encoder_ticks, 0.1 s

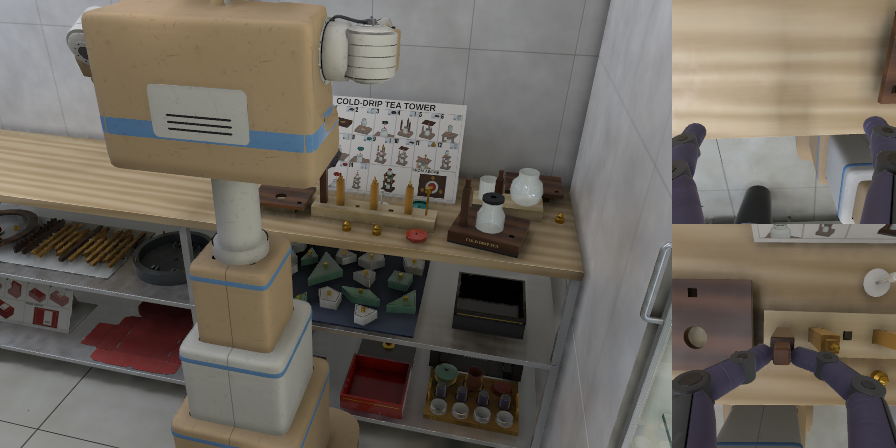R joints 84 -3 -114 71 -62 -13 -103, 449 -68 157, 26 -1 -97, -3 -100 0, 13, tips 0 -17 143, 0 12 142. L joints 25 5 -2 90 12 -116 79, 428 311 182, 0 0 -100, 0 -100 0, 126, tips 0 75 146, 0 -74 147. Torso joints 646. Base. Camera -1037 -491 838, 84 22 -49, 25 -97 0
3006,2013,747,2858,1344,1901,880,13,0,-17,143,0,12,142,2337,2101,2024,3076,2184,730,2948,126,0,75,146,0,-74,147,646,0,0,2048

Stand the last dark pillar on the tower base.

2983,2004,732,2825,1368,1900,859,33,0,-25,146,0,25,147,2338,2101,2024,3074,2184,731,2948,126,0,75,146,0,-74,147,646,0,0,2048
